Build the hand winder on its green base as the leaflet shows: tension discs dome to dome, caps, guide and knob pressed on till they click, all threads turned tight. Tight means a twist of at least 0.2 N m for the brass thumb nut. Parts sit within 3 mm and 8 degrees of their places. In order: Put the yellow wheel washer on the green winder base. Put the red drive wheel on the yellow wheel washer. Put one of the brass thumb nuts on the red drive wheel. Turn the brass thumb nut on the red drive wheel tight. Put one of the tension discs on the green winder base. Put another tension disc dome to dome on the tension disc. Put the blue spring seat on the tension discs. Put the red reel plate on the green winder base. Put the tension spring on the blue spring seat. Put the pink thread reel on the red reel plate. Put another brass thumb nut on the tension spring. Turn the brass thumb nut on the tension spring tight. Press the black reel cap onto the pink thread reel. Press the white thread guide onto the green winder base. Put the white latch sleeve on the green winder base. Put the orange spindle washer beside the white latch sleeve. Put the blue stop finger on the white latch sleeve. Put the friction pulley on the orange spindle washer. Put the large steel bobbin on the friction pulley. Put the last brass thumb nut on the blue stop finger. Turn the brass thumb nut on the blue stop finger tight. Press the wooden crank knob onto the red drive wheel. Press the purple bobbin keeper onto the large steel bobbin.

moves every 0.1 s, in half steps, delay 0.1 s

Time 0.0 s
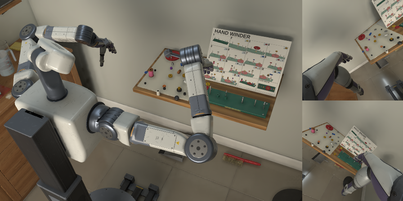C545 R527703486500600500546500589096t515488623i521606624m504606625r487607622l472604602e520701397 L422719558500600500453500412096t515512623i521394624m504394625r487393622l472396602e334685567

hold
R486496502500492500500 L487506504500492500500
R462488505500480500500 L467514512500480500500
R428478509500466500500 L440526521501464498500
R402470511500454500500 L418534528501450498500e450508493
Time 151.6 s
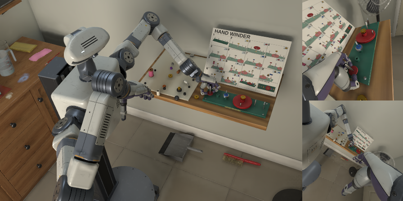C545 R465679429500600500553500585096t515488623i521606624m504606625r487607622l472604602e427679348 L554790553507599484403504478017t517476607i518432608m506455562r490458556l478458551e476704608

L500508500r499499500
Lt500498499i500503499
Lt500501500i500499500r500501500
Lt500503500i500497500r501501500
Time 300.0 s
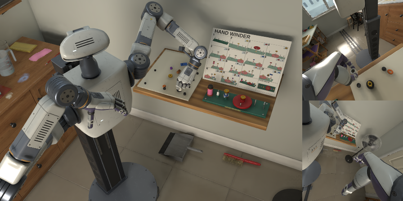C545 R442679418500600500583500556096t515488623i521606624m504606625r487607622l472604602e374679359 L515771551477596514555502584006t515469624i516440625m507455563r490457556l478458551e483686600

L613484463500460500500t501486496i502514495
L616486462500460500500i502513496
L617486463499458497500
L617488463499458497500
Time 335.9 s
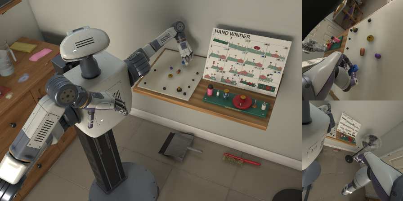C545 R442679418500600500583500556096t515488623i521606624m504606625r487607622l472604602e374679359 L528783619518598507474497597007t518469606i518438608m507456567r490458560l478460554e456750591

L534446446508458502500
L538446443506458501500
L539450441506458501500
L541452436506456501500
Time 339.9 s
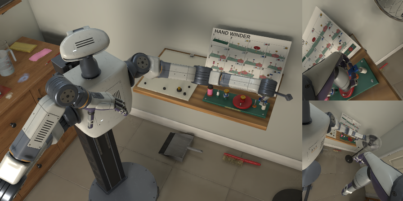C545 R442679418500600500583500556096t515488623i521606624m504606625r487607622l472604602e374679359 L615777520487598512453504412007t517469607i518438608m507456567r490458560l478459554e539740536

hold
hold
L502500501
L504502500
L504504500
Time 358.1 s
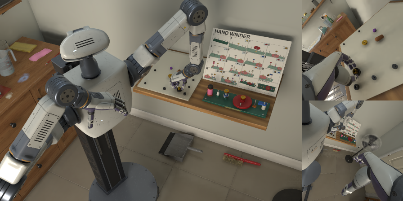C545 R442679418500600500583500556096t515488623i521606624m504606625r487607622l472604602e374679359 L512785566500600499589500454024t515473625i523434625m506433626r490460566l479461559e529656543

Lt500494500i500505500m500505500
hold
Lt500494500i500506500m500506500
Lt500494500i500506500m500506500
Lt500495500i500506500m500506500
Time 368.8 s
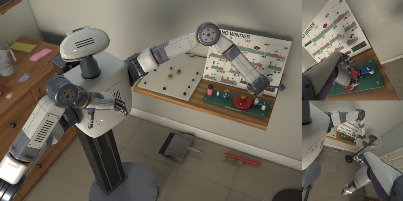C545 R442679418500600500583500556096t515488623i521606624m504606625r487607622l472604602e374679359 L608773523502600504474504404045t515493627i521410628m505455601r490460566l479461560e543675527

Li496493498m501499488
Li497498499
hold
hold
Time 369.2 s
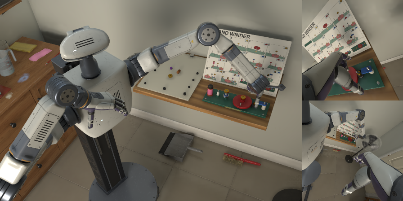C545 R442679418500600500583500556096t515488623i521606624m504606625r487607622l472604602e374679359 L608773523502600504474504404070t515512623i515396624m506456574r490460566l479461560e543675527

L500498500
L496496503e496492498
L481490515500496500500e492482512
L461482528499492502500e484470528
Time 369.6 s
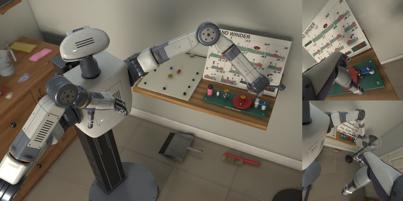C545 R442679418500600500583500556096t515488623i521606624m504606625r487607622l472604602e374679359 L608773524502600504474504404070t515512623i515398625m506457574r490460566l479461560e542674527

L436472542500486504500e474456547
L418462551500484509500t500495501i500506500e465450556
L409460555497480510500t500489501i500512500e458448566
L408464559495478511500t499485501e452454572
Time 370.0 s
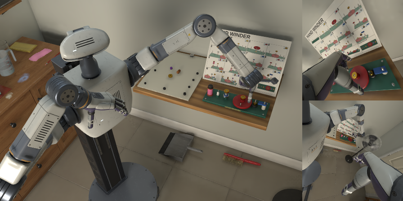C545 R442679418500600500583500556096t515488623i521606624m504606625r487607622l472604602e374679359 L597768531499600504481504402068t516511623i515399625m506457574r490460566l479461560e538667534

L409472568491476509500t499487500i500511500e447460578
L412480577488474505500t500488500i500513500e442464580
L417488584486474502500t500487500i500513500e437466576
L421492590487476498500t500487500i500512500e433464567
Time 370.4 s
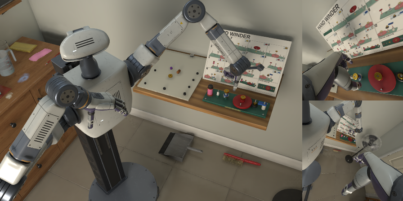C545 R442679418500600500583500556096t515488623i521606624m504606625r487607622l472604602e374679359 L579762543494600497497497400043t515494624i515416625m506457574r490460566l479461560e527658550

L425496594488478496500t500489500i500505500e430464554
L429498596490478493500t500492500i500505500e431464544
L433500598491480491500t501500500i500504500e435468536
L434502599492482489500t501496499i501510499m500500498r500500498l500500498e437470531
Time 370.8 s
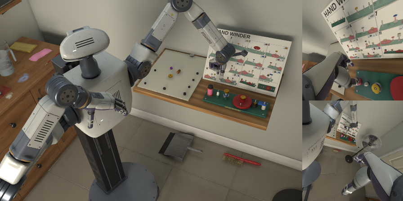C545 R442679418500600500583500556096t515488623i521606624m504606625r487607622l472604602e374679359 L565761561499599488512488401024t515480624i515426625m506457574r490460566l479461560e514651561

L436506600495482488500t500499500i500502500m500499500r499500500l500501500e443476525
L440506602497484487500t500492499i500505499m500500499r500500499l500500499e450482519
L442508601499486488500t499499500i499496500m500500501r500500501l500500501
L444508602502486487500m500500501
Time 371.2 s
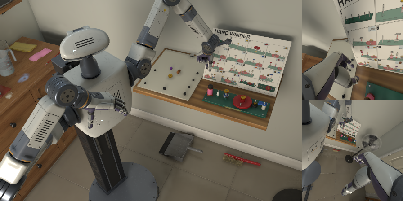C545 R442679418500600500583500556096t515488623i521606624m504606625r487607622l472604602e374679359 L552762581508598484523482404018t515477624i516432625m506456573r490460565l479461559e502646567

L448510604505486487500
L450512603507488486500
L454516604509488487500
L456518605513488487500
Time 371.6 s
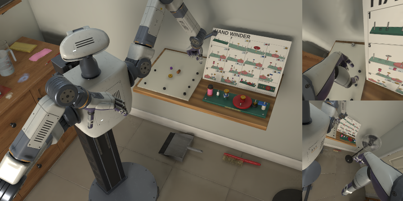C545 R442679418500600500583500556096t515488623i521606624m504606625r487607622l472604602e374679359 L542764601519597486529481406019t515477624i515429625m506456574r490460566l479461560e496645570

L461524604517486488500
L466528604521484490500
L478538601524482492500
L491544598522478496500
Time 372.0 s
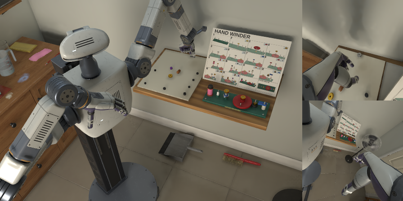C545 R442679418500600500583500556096t515488623i521606624m504606625r487607622l472604602e374679359 L535769622528596498536488408019t515477624i515429625m506456574r490460566l479461560e499649573

L506550590518478500500
L518550579512478506500
L524544555504484509500
L524534537499488511500
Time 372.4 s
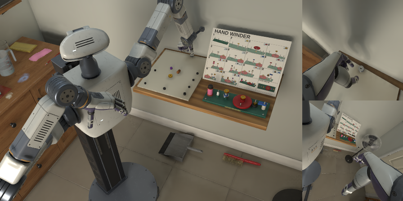C545 R442679418500600500583500556096t515488623i521606624m504606625r487607622l472604602e374679359 L535778641527595513549498413019t515477624i515429625m506456574r490460566l479461560e507662579

L513518518
hold
L500500500
hold
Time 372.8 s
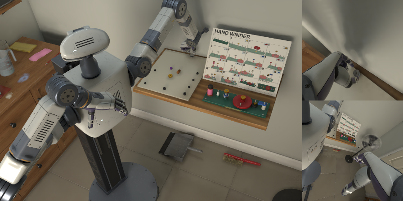C545 R442679418500600500583500556096t515488623i521606624m504606625r487607622l472604602e374679359 L537782646522597514554500416019t515477624i515429625m506456574r490460566l479461560e510669581

hold
hold
hold
hold
L502508501
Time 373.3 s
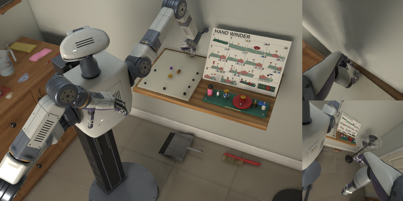C545 R442679418500600500583500556096t515488623i521606624m504606625r487607622l472604602e374679359 L537782646522597514553500416019t515477624i515429625m506456574r490460566l479461560e510669581

L503518499
L503524499
L502522501
L499514502
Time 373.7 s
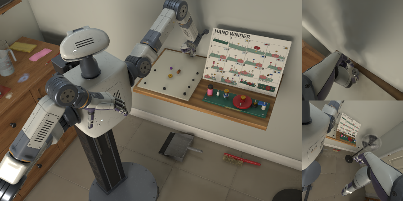C545 R442679418500600500583500556096t515488623i521606624m504606625r487607622l472604602e374679359 L538786646522597514553500415019t515477624i515429625m506456574r490460566l479461560e511672581

L500508500
L500502500
hold
Lt500496500i500503500
hold
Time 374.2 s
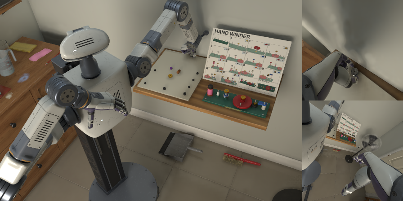C545 R442679418500600500583500556096t515488623i521606624m504606625r487607622l472604602e374679359 L538787646522597514553500415019t515477624i515429625m506456574r490460566l479461560e512673581

Li500503500
Lt500497500i500503500
Lt500497500i500503500
Li500503500
Lt500497500i500504500
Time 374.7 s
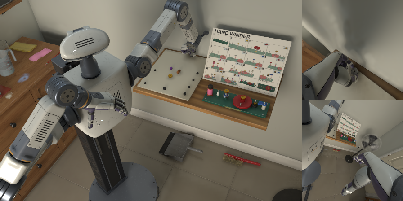C545 R442679418500600500583500556096t515488623i521606624m504606625r487607622l472604602e374679359 L538787646522597514553500415012t515472624i515433625m506456574r490460566l479461560e512673581

Lt500499500i500501500
Lt501494498i501506498m500500498r500500498l500500499
Lt501488497i502511497m500500497r500500497l501500497
Lt501487496i502512496m500500497
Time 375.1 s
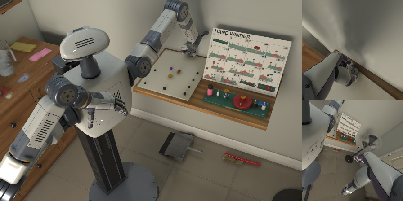C545 R442679418500600500583500556096t515488623i521606624m504606625r487607622l472604602e374679359 L538787646522597514553500415011t515471624i515434625m506456574r490460566l479461559e512673581

Li502512497m500500497r500500497l501499497
Li501512497m500500497r500500497l501500497
Lm500500497
L500502500m500500497r500500497l500500498
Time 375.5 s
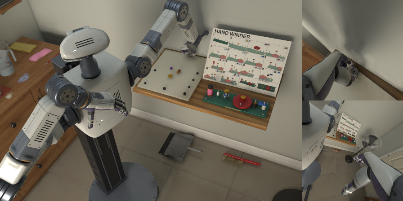C545 R442679418500600500583500556096t515488623i521606624m504606625r487607622l472604602e374679359 L538787646522597514553500415009t515470623i516435625m507456570r490460562l479460556e512673581

hold
Lt501489497i502513496m500500497r500499497l500500498
hold
L500502500m500500497l500499498
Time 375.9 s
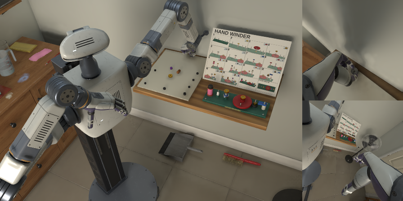C545 R442679418500600500583500556096t515488623i521606624m504606625r487607622l472604602e374679359 L538787646522597514553500415009t516470623i515435625m507456566r490460558l479460553e512673581

hold
Lm500499498r499499499
hold
hold
Lt500488497r500499499l500499499
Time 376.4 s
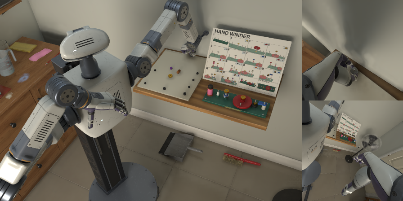C545 R442679418500600500583500556096t515488623i521606624m504606625r487607622l472604602e374679359 L538788646522597514553500415008t516469623i516437624m507455563r490459557l479459551e512674581

L500496500
L500488500
L496478489499502497500
L488470471499502493500
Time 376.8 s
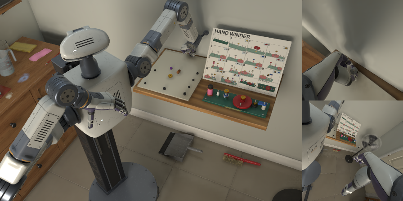C545 R442679418500600500583500556096t515488623i521606624m504606625r487607622l472604602e374679359 L538787646522597514553500415008t515469624i516436624m507455563r490458556l478458551e512673581

L481460445496504491500
L479450422489508490500
L483444404482512495500
L491446397476516503500
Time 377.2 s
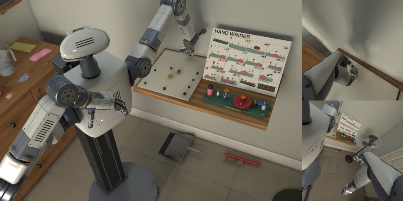C545 R442679418500600500583500556096t515488623i521606624m504606625r487607622l472604602e374679359 L535779636527596510551495414008t515469624i516436624m507455563r490458556l478458551e507662578

L504450394474518512500
L517456395476520517500
L529460394479524523500t502488497r500499500
L539464392485526526500
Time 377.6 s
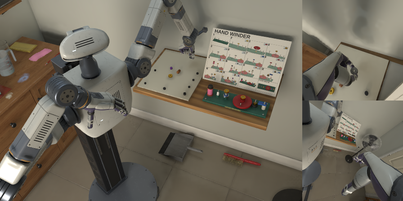C545 R442679418500600500583500556096t515488623i521606624m504606625r487607622l472604602e374679359 L535769615522597493542484410008t515469624i516436624m507455563r490458556l478458551e498649573

L547468389491528527500
L551474389500528527500
L555478391505528525500
L559482391511526523500
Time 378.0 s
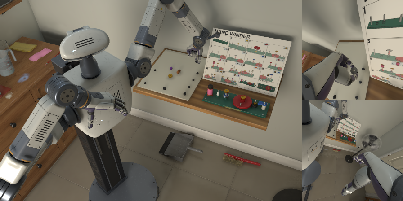C545 R442679418500600500583500556096t515488623i521606624m504606625r487607622l472604602e374679359 L542762594503599486528485405008t515469624i516436624m507455563r490457556l478458551e498645569

L560484394513522518500
L563486393515520514500
L563490393518518509500
L563494393518516505500
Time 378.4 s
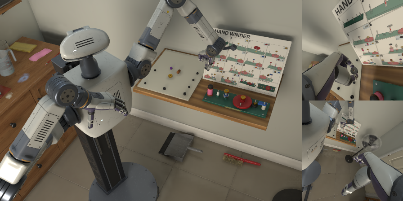C545 R442679418500600500583500556096t515488623i521606624m504606625r487607622l472604602e374679359 L554759573488599496513497401008t515469624i516436624m507455563r490457556l478458551e510647561

L563496393516514499500
L565500394513514496500
L566504397510514489500e556526434
L568508400505514485500e549522429
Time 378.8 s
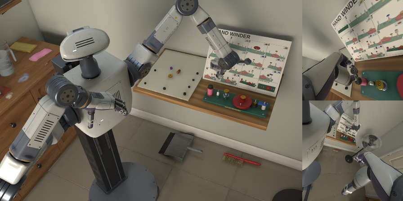C545 R442679418500600500583500556096t515488623i521606624m504606625r487607622l472604602e374679359 L566758552487599509503509400008t515469624i516436624m507455563r490457556l478458551e523653551

L573514409502514479500
L578524416497514471500
L584536431492514467500e536544478
L591544445487512464500e534552490
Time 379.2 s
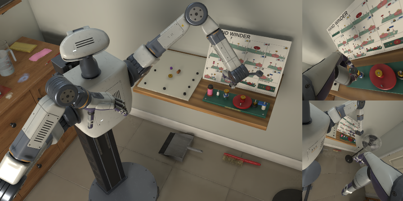C545 R442679418500600500583500556096t515488623i521606624m504606625r487607622l472604602e374679359 L580761534501599512496512401008t515469624i516436624m507455563r490457556l478458551e532658538

L591548461485508468500
L589546471488504476500
L576538482491502482500
L560530492
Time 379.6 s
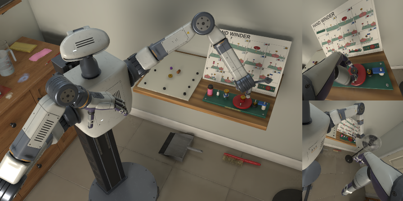C545 R442679418500600500583500556096t515488623i521606624m504606625r487607622l472604602e374679359 L599769525521598504492506401008t515469624i516436624m507455563r490457556l478458551e539668534

L538518499
L519508503499500497500
hold
hold
